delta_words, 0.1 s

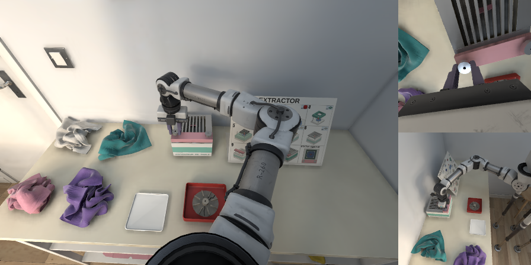R -101 535 528, 0 100 0, 100 0 -8, 27. Base. Head 2 46. Camera 680, 0 72 70, 100 0 0

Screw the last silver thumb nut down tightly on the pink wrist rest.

R down 7 tipleft 1 close 9 E500500
